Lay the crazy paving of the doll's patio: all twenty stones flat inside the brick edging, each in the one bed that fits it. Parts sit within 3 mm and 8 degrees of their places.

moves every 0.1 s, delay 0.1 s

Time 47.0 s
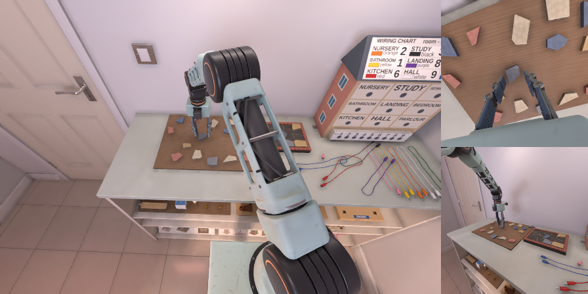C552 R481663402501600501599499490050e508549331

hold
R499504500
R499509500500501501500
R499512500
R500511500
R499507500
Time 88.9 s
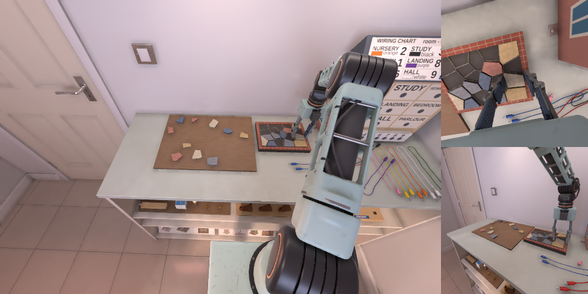C552 R601665402500600500600500502052e571552331

R489488498501501500500
R478486496500503500500
R464488493500505500505
R452492490500507500500
R443495488500508500500
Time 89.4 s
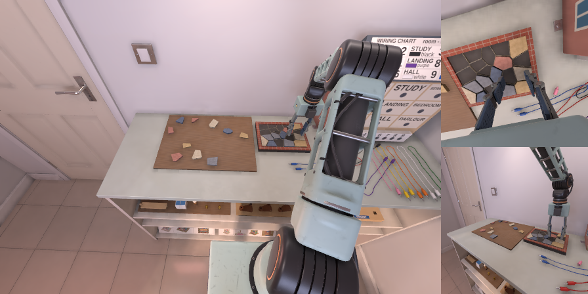C552 R592660400500600501600500497054e566545329

R440498488499509500500e470480495
R437500488499509500500
R438500487499509500500
R437500487499509500500
R438499487500509500500
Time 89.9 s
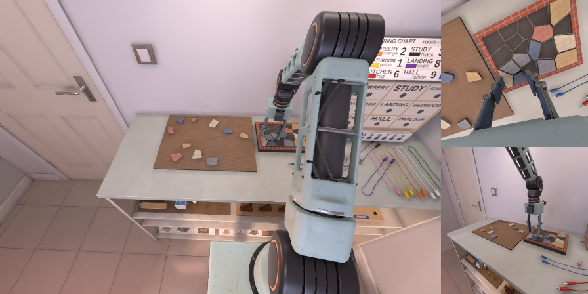C552 R559659393501600501598499481057e548534326

R439500488500509500500
R438500487499509501500
R439500488499508501500
R438500488500508500500
R436500488500509500500
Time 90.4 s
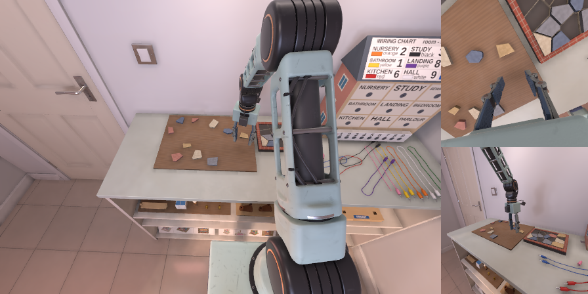C552 R525659387501600500594500465057e529529322

R438500487500509500500
R439500487500509500500
R439500488500509500500
R438501488500509501500
R438502488500509501500
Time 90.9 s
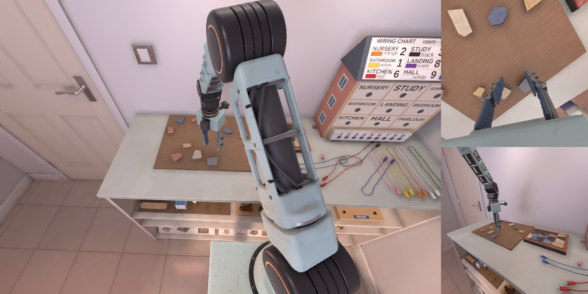C552 R491659380501600501586499449057e509530318

R440504488500508500500
R441507488500508500500
R449508490500507500500
R460508493500506501500
R474506495500504501500
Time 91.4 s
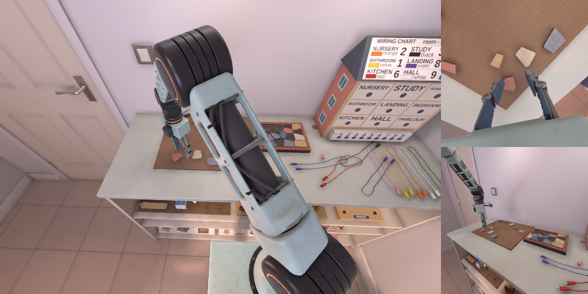C552 R457662373502600500577499436057e490539313

R486504497
R494502499
hold
R500500500
hold
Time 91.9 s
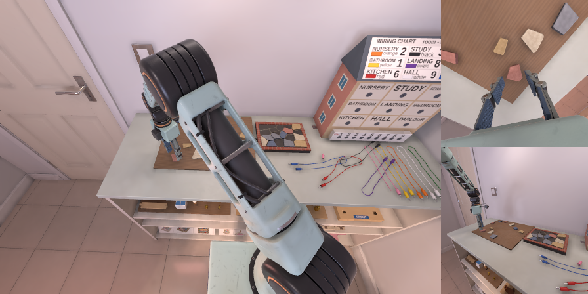C552 R451664372501600500575499434057e488541313

hold
hold
R499504500500501500500
R497508500501501501500
R497511500501501501500
R499510500
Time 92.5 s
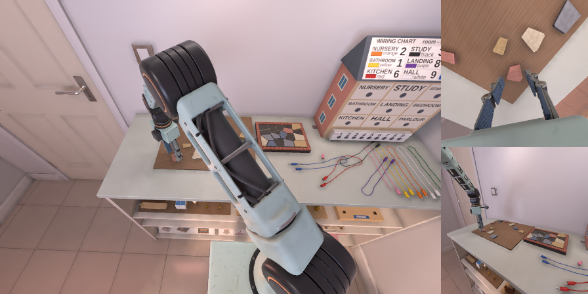C552 R450666372500600501574501433057e487542314

R500507500
R500504500
R500501500
hold
R500500500500500501483
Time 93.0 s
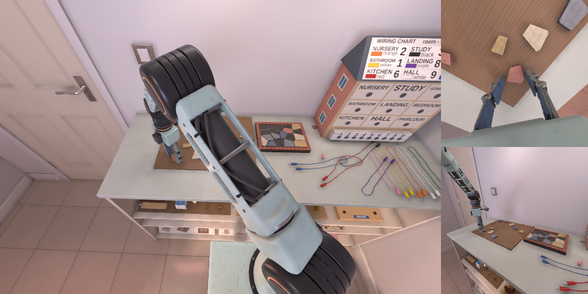C552 R450669372500600501574501433057e487543314

hold
R500500500500500500500
R500500500
hold
hold
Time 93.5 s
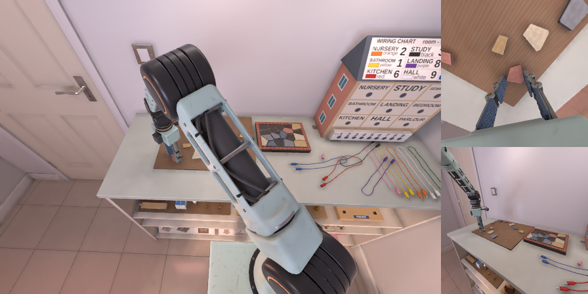C552 R450668372499600501574501433045e487543314

hold
hold
R502491500
R507482501500499500500
R517478503500497500500
R528480506500496500500
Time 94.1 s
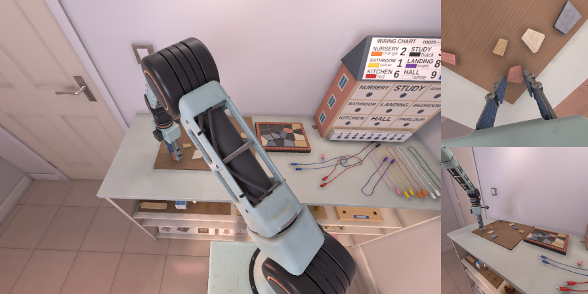C552 R454662373499600501575501434045e490538313

R542485509500494500500
R553490511500491500500
R559495511499490500500
R561498511499490499500
R562500512499491499500
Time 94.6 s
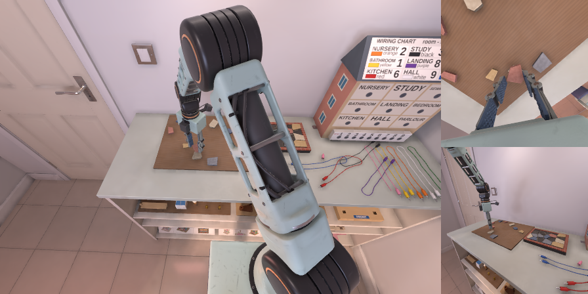C552 R479658377499600501584502445045e503531315

R564500513500490500500
R564500512500490500500
R562500512500490500500
R563500512500490499500
R563500512500490499500
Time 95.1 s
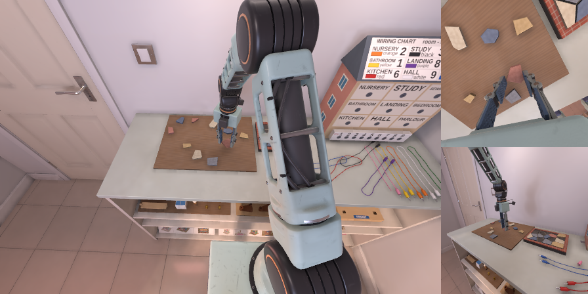C552 R517658385499600501593501464045e526528321

R562500512500490500500
R562500512500490500500
R562500513500491500500
R563501512500491500500
R562501512501490500500
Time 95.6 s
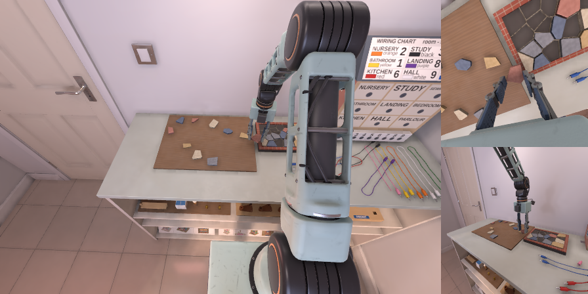C552 R551658391499600500598501482045e545532324

R562503512501490499500
R561505512500490499500
R557507511500491500500
R547507510501493500500
R535507507501495499500
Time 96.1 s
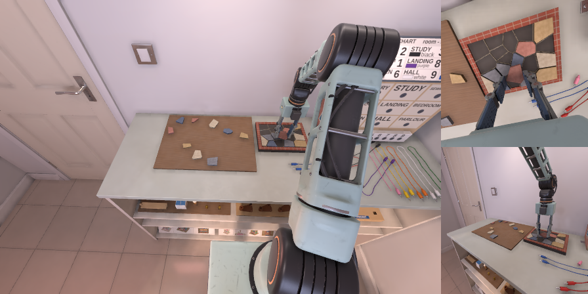C552 R580660397499600500600501498045e560539327

R520505504500497499500
R509502502500498500500
R503500501
hold
hold
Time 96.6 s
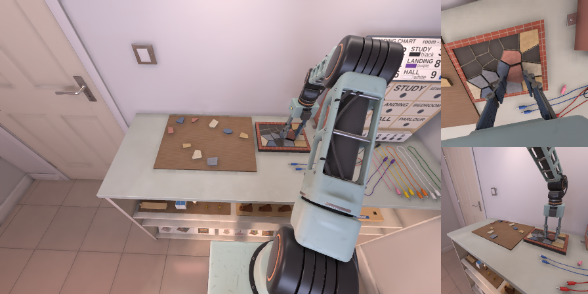C552 R588662398499600500600501502045e566544329

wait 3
R500500500
hold
hold
R501502499501500500500
R502504499501500499500
R502505500
R500506500500500499500
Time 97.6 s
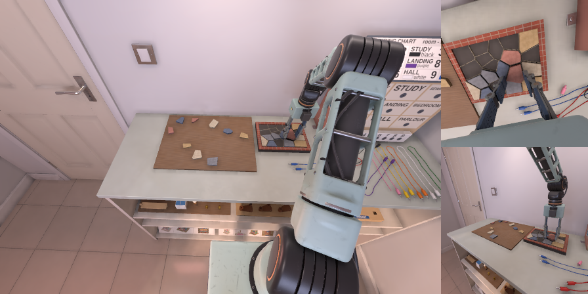C552 R589663398500600501600500502045e566544329

hold
R500502499
hold
hold
hold
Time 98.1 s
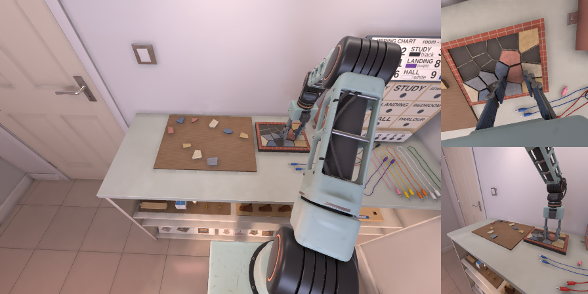C552 R589664398500600501600500502045e565545329

R500500500500500500510
R500500500500500500507
hold
hold
R500499500
R498496500500499500500
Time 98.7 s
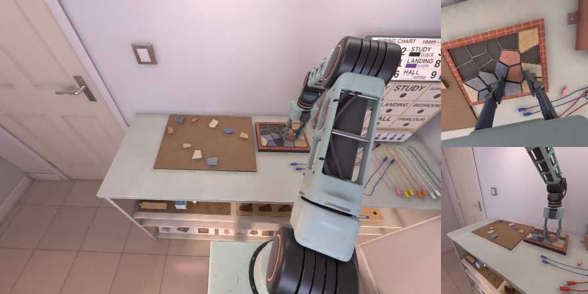C552 R589664398500600501600500502052e565545329

R494492499500497500500
R484490497500493500500
R474490495500489500507
R461492492500483500500
R451495490500479500500
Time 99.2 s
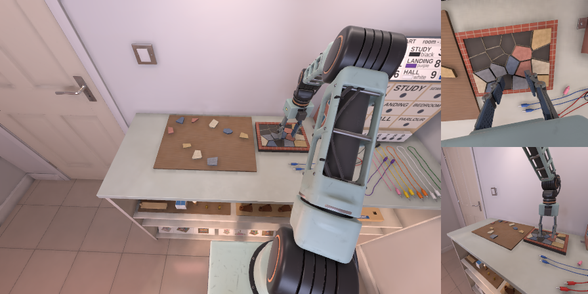C552 R580660397500600501599499515058e563540327

R445498489500476500500
R443499489500475500500
R442500488500475500500
R442500488499475500500
R442500488499474501500
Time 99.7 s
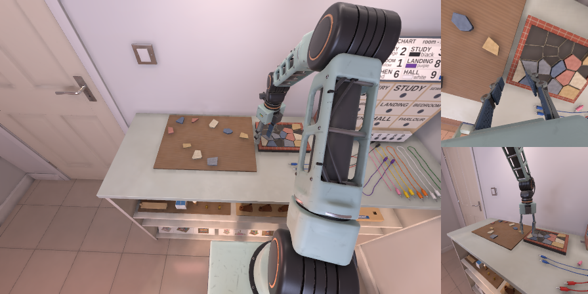C552 R550659390500600502582499557059e552532324

R442500489499474501500
R443500488500475500500
R442500488500475500500
R441500488500475501500
R443500489499475501500
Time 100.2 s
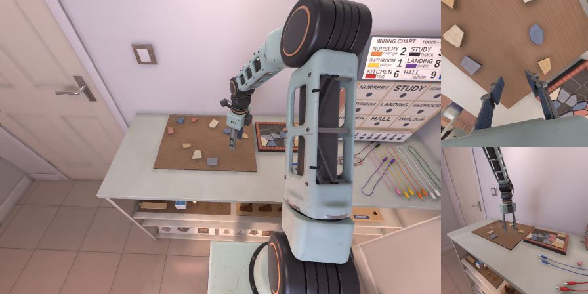C552 R515659384500600502541499591059e538529323

R443501489499475500500
R443503489500476500500
R445505489500476501500
R448508489500477501500
R459508492500482501500
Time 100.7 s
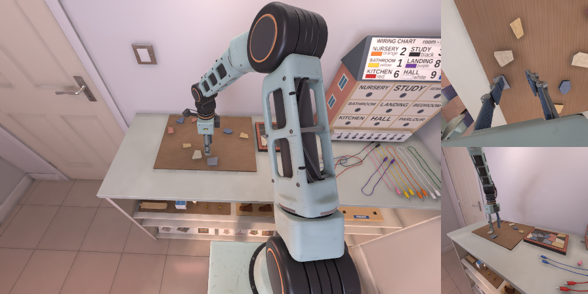C552 R485661378499600501497499600059e526534326

R467508493500486501500
R481505497500492500500
R491502498500496500500
R497500500
hold
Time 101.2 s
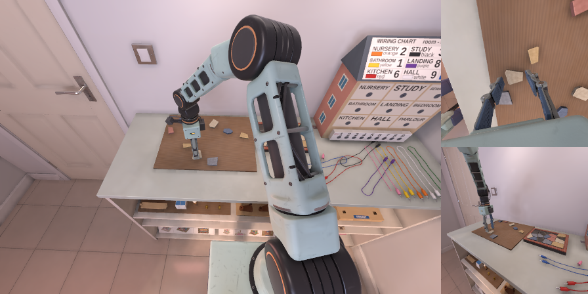C552 R475664376499600500482500598059e521537327

hold
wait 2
R499504500
R499509500
R499511500501500500500
R499510500
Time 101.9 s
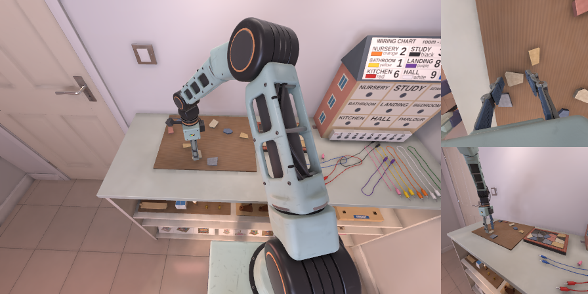C552 R474667376499600501482499598059e520538328

R500506499
R500503500
hold
hold
R500500500500500500483
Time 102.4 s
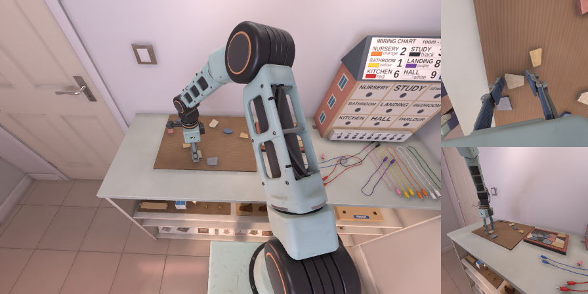C552 R474668376499600501482499598059e520539328

hold
hold
hold
hold
hold
R503492501500502500500
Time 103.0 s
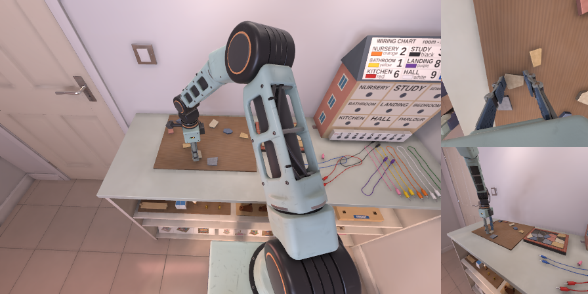C552 R474668376499600501482499598048e520539328

R506483501500505500500
R515478502500513500500
R526479504500523500500
R539484506499534500500
R549491508499543499500
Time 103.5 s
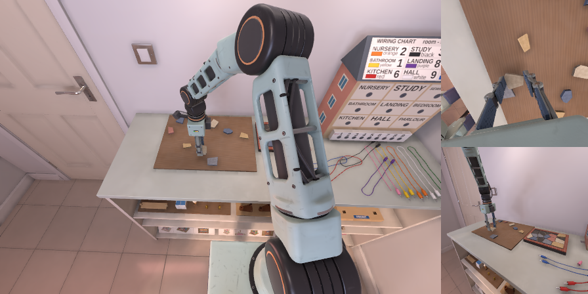C552 R486659378499600502516499599048e525531323

R555496509500548499500
R558499509500550499500
R558500509500550499500
R559500509500551499500
R558500509500551499500
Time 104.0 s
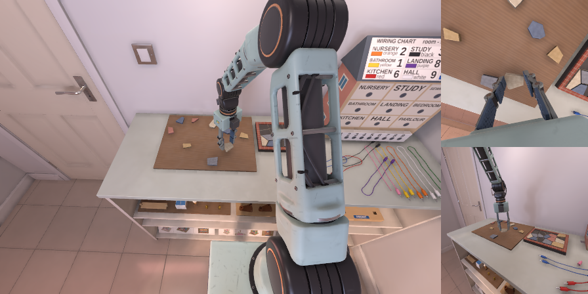C552 R514658382501600501585499553048e530527321

R557500510500551499500
R557500510500550499500
R557500509500550499500
R558501509500551499500
R557503509500550499500
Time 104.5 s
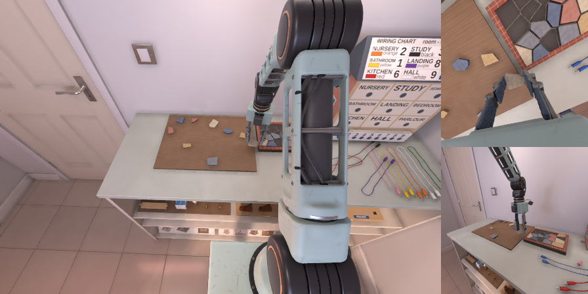C552 R548658387501600500588499452048e538530323

R557505509500549499500
R553506509501546499500
R542507507501537499500
R531507505501528499500
R520505502501518499500
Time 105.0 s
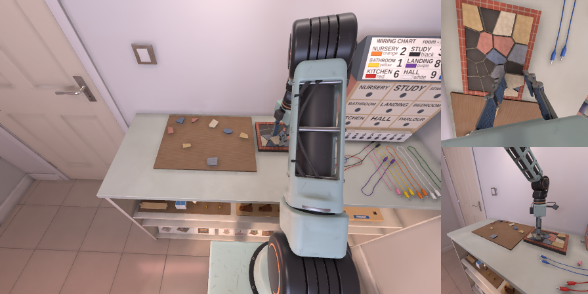C552 R574661391501600499529499404048e545538329

R509502501501508500500
R503500500500502500500
hold
hold
R499500500500500500500
hold
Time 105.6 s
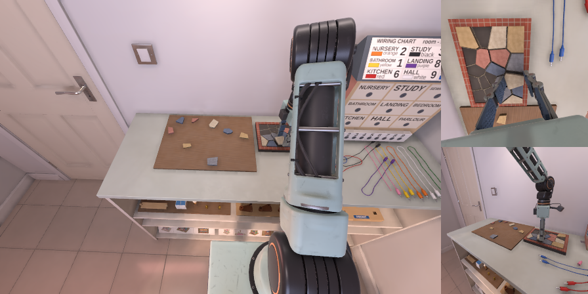C552 R576662391501600499521499402048e545538330

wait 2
R500502500500501500500
R500505500
R500506500501501501500
R500505500
R500503499501501500500
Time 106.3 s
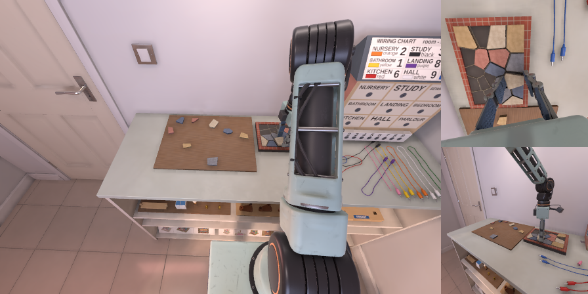C552 R576663391500600500520500402048e546539330

hold
R500500500
hold
hold
R500500500500500500510
R500500500500500500507
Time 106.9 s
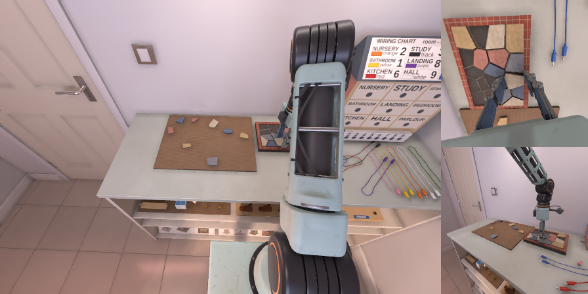C552 R576664391500600501519500402048e546539330

hold
hold
R500498501
R498494502
R493491506
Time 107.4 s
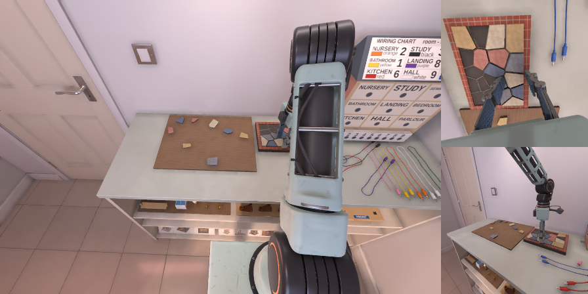C552 R576664391500600500519500402055e546539330

R486490512500501500500
R477492519500503500486
R469495526500504500500
R463497531500504500500
R461499533500505500500
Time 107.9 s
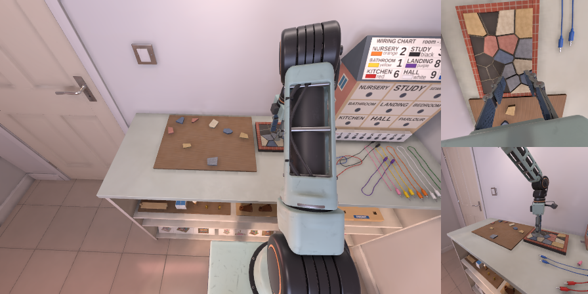C552 R565659401500600501515500401042e538543333

R460500534500505500500
R460501533501505500500
R460501534501505500500
R461501533501504500500
R467501528501504500500
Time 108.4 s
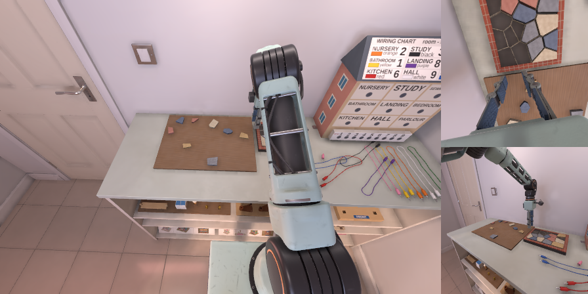C552 R543659419501600500506500400041e529558340

R473500523
R482500516501502501500
R491500508
R497500503
R499500501500500500500
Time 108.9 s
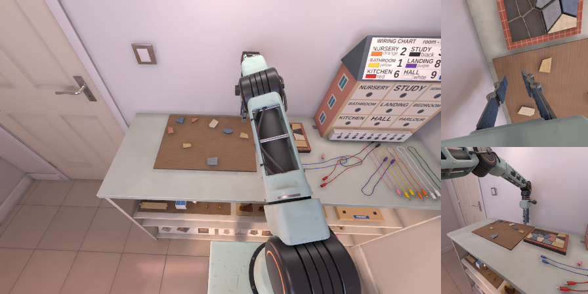C552 R532659428500600501502501400041e527567343

hold
hold
hold
B500501500
B500504500
B500509500
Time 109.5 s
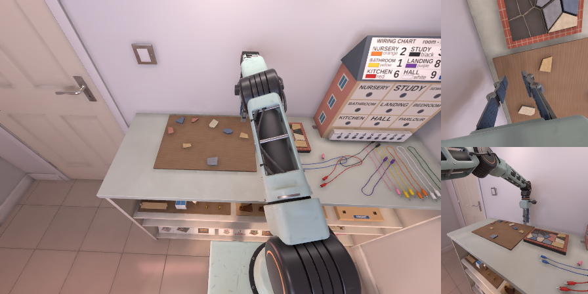C552 R532659428500600501502501400041e527568343

B500514500
B500518500
B500522500
B500526500
B500529500
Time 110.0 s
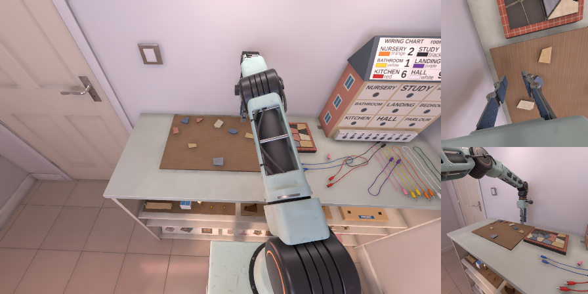C552 R532659428500600501502501400041e525568343

B500532500
B500534500
B500536500
B501537500
B501537500
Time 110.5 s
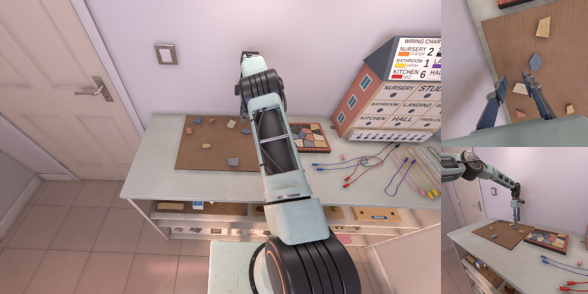C552 R532659428500600501502501400041e525568343

B500538500
B500537500
B500535500
B500533500
B500532500
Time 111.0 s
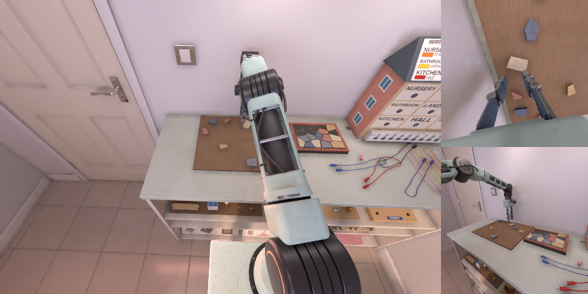C552 R532659428500600501502501400041e525568343

B500529500
B500526500
B500522500
B500518500
B500513500
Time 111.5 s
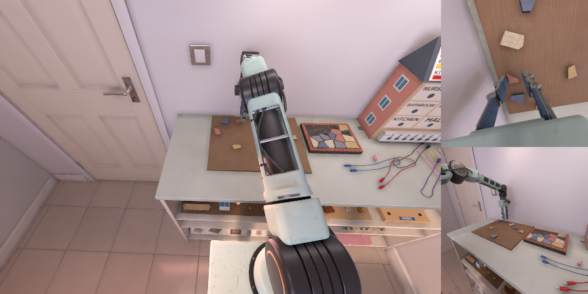C552 R532659428500600501502501400041e526568343

B500509500
B500505500
hold
hold
hold
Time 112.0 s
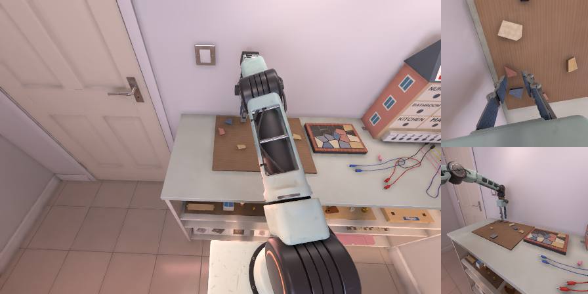C552 R532659428500600501502501400041e527568343

hold
R500501499
R500503499
R500504500
R501506502
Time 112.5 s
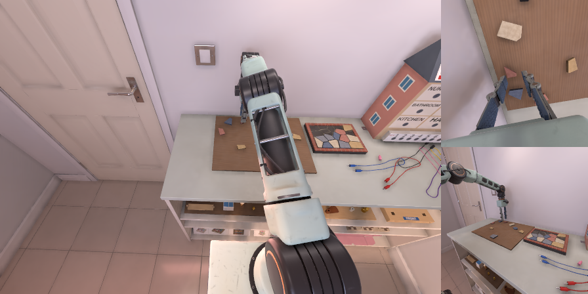C552 R532660428500600501502501400041e527568343

R501507503
R501507504500501500500
R501505505
R501503504
R501502503
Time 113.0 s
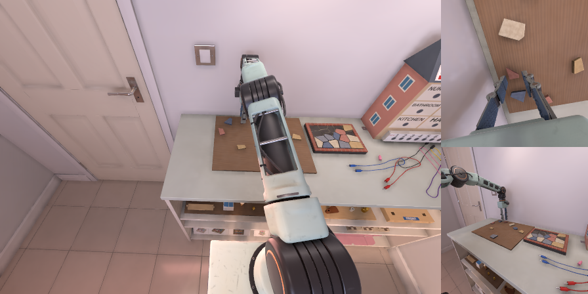C552 R533663430500600501501501400041e528573344

hold
hold
hold
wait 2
R499504500
R499508500500500501500
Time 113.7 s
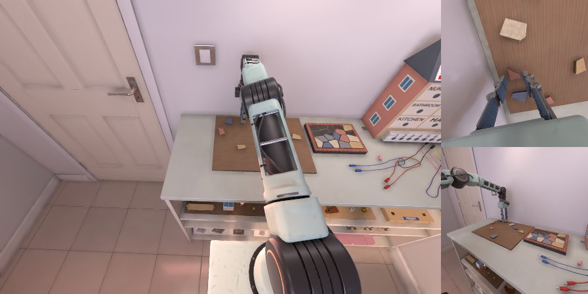C552 R533664431500600501501501400041e529574345

R499511500
R500509500
R499506500
R500503500
hold
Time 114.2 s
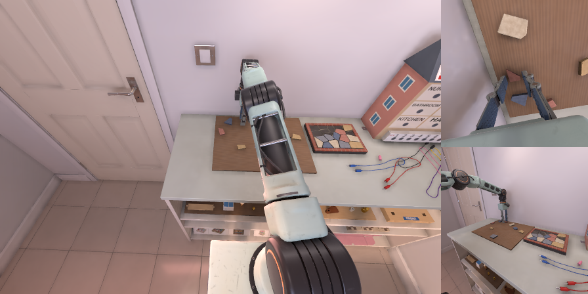C552 R533668431499600501501501400041e529577345

R500500500500500500483
hold
hold
hold
hold
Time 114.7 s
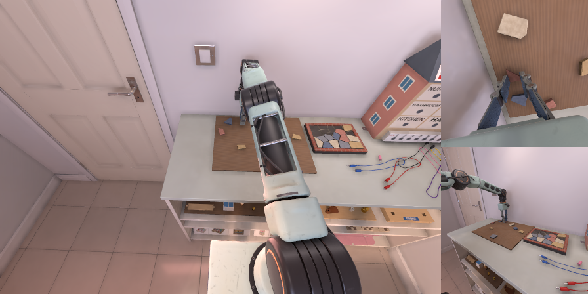C552 R533668431499600501501501400028e529577345

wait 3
R502492499500498500500
R504483499500495500500
R510478496500487500500
R519479493500478500500
R529484490500467500500
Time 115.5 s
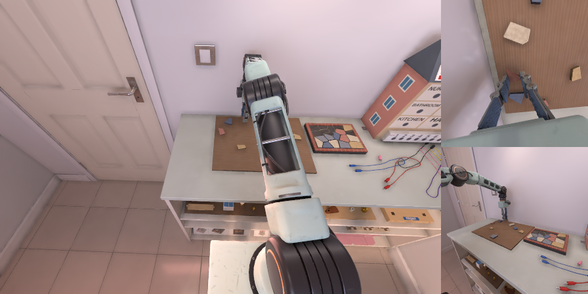C552 R536661429500600501515501401028e530571344

R536490488499458500500
R539496486499453500500
R541498486500450501500
R541499486500450501500
R541500485500450500500
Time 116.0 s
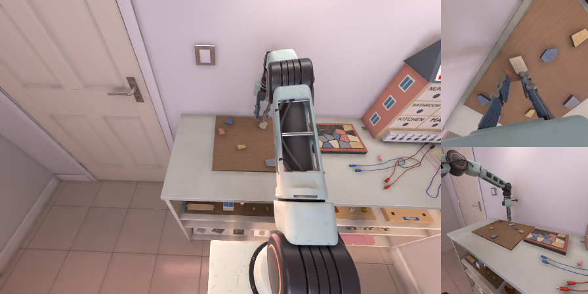C552 R558657422499600501588501452028e544558340

R541500485500449500500
R542500486500449500500
R543500485500449500500
R542500485500449501500
R539499487500451501500
